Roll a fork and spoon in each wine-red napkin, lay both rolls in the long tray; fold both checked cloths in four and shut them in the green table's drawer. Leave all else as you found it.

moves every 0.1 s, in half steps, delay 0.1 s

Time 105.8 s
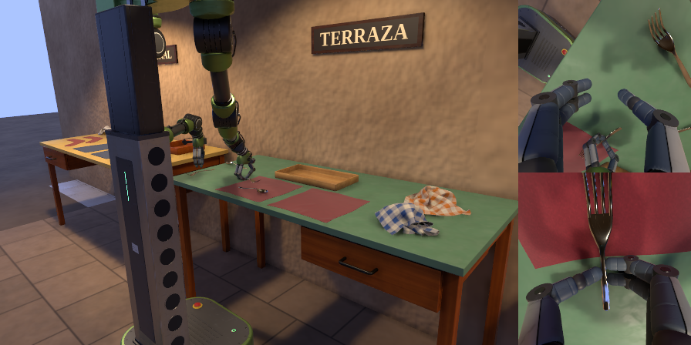C515 R483638727500600500427501431003t500488628i512509630m488509630e470543638 L425615732500600500514500599037t500528645i512474647m488474647e383562638

R499486496
R500480497
R500476497
R500476497
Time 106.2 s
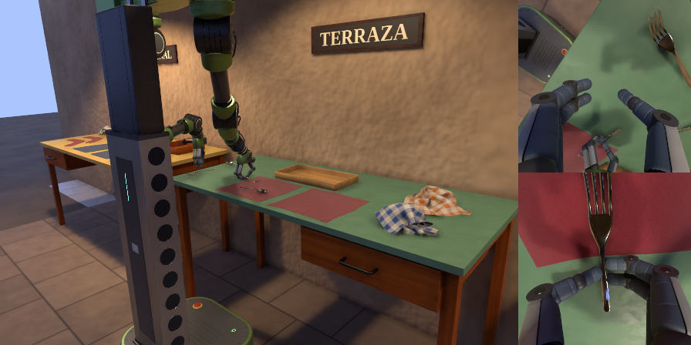C515 R483637727500600500427500431003t500488628i512509630m488509630e470544636 L425615732500600500514500599037t500528645i512474647m488474647e383562638

R500478497
R500482497
R500488497
hold
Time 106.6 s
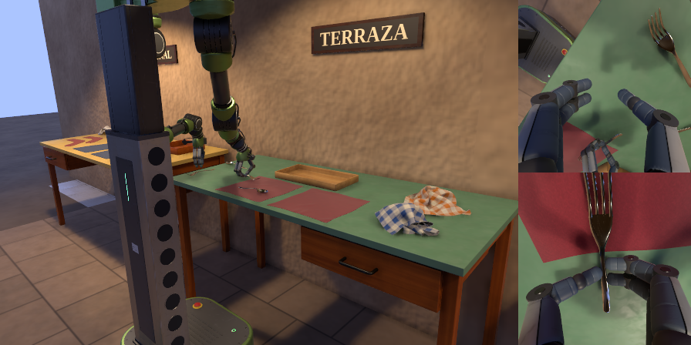C515 R483633727500600500427500431003t500488628i512509630m488509630e470546634 L425615732500600500514500599037t500528645i512474647m488474647e383562638

hold
hold
R500498492
R501496482
R501494465500498500500
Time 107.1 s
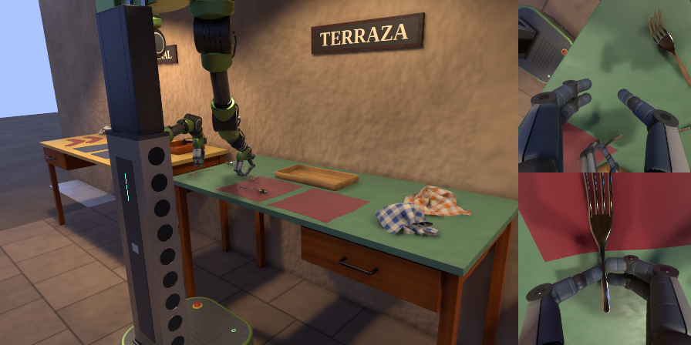C515 R483633727500600500427500431003t500488628i512509630m488509630e470546634 L425615732500600500514500599037t500528645i512474647m488474647e383562638

R500492449
R499492434
R500490424500498500500
R500490418
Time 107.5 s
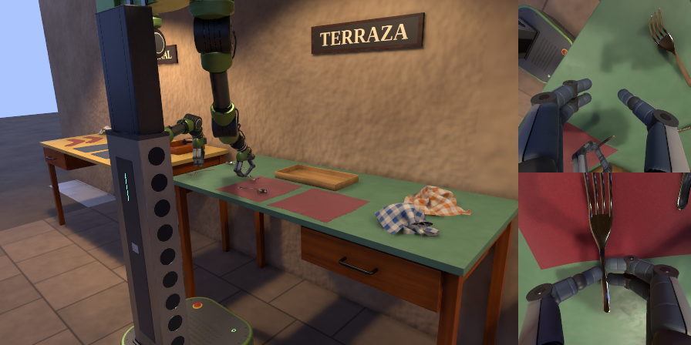C515 R483632720500600500428500431003t500488628i512509630m488509630e471552625 L425615732500600500514500599037t500528645i512474647m488474647e383562638

R500492415500496500500
R498494414
R497496412499496501500
R494500412
